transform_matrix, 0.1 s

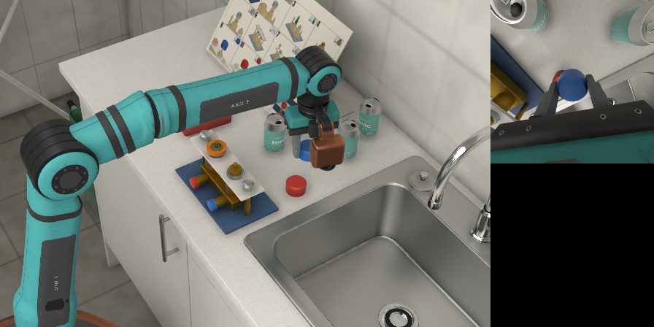R 693 210 97, 0 0 -100, 100 8 0, 47. Camera 318 -1035 1335, 13 70 -71, 99 -17 2
matrix: -0.079 0.997 0.001 0.693 0.997 0.079 -0.001 0.210 -0.001 0.001 -1.000 0.097; gripper: 0.047

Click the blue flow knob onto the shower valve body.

matrix: -0.391 0.920 0.001 0.642 0.920 0.391 -0.001 0.196 -0.001 0.000 -1.000 0.137; gripper: 0.035
